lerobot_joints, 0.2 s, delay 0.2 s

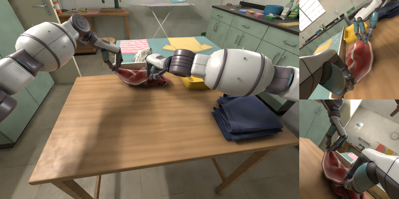R joints 112 52 -82 110 30 -47 61, 861 -123 85, 41 14 -90, 85 29 44, 0, tips 21 47 154, 31 63 155, 4 59 154. L joints 115 21 -66 51 101 -73 -54, 970 56 86, 3 -6 -100, -22 97 -7, 0, tips 19 -44 154, 30 -62 155, 7 -62 155. Torso joints 286. Base. Head -10 42. Camera 259 -15 462, 73 -13 -67, -17 -99 0
{"right_j1.pos": 112.0, "right_j2.pos": 51.5, "right_j3.pos": -82.2, "right_j4.pos": 110.4, "right_j5.pos": 29.9, "right_j6.pos": -46.7, "right_j7.pos": 60.6, "right_grip.pos": 0, "right_thumb_x.pos": 21.2, "right_thumb_y.pos": 46.5, "right_thumb_z.pos": 154.1, "right_index_x.pos": 30.8, "right_index_y.pos": 63.2, "right_index_z.pos": 155.1, "right_middle_x.pos": 3.7, "right_middle_y.pos": 58.9, "right_middle_z.pos": 153.6, "left_j1.pos": 115.3, "left_j2.pos": 20.9, "left_j3.pos": -65.9, "left_j4.pos": 50.9, "left_j5.pos": 101.1, "left_j6.pos": -72.8, "left_j7.pos": -53.7, "left_grip.pos": 0, "left_thumb_x.pos": 19.1, "left_thumb_y.pos": -43.9, "left_thumb_z.pos": 153.6, "left_index_x.pos": 30.4, "left_index_y.pos": -61.6, "left_index_z.pos": 154.6, "left_middle_x.pos": 6.7, "left_middle_y.pos": -62.5, "left_middle_z.pos": 154.8, "t1.pos": 286.1, "forward.pos": 0.0, "left.pos": 0.0, "turn_left.pos": 0.0, "pan.pos": -9.9, "tilt.pos": 41.9}

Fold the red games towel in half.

{"right_j1.pos": 117.3, "right_j2.pos": 53.3, "right_j3.pos": -83.5, "right_j4.pos": 110.8, "right_j5.pos": 43.1, "right_j6.pos": -45.8, "right_j7.pos": 51.1, "right_grip.pos": 0, "right_thumb_x.pos": 26.2, "right_thumb_y.pos": 86.1, "right_thumb_z.pos": 135.8, "right_index_x.pos": 27.8, "right_index_y.pos": 36.4, "right_index_z.pos": 142.4, "right_middle_x.pos": 6.6, "right_middle_y.pos": 48.4, "right_middle_z.pos": 147.5, "left_j1.pos": 115.3, "left_j2.pos": 27.4, "left_j3.pos": -66.3, "left_j4.pos": 63.3, "left_j5.pos": 99.7, "left_j6.pos": -68.0, "left_j7.pos": -41.1, "left_grip.pos": 0, "left_thumb_x.pos": 26.0, "left_thumb_y.pos": -83.0, "left_thumb_z.pos": 136.2, "left_index_x.pos": 28.1, "left_index_y.pos": -36.7, "left_index_z.pos": 141.8, "left_middle_x.pos": 6.9, "left_middle_y.pos": -49.5, "left_middle_z.pos": 147.6, "t1.pos": 286.5, "forward.pos": -0.2, "left.pos": -0.2, "turn_left.pos": 0.0, "pan.pos": -10.0, "tilt.pos": 41.9}
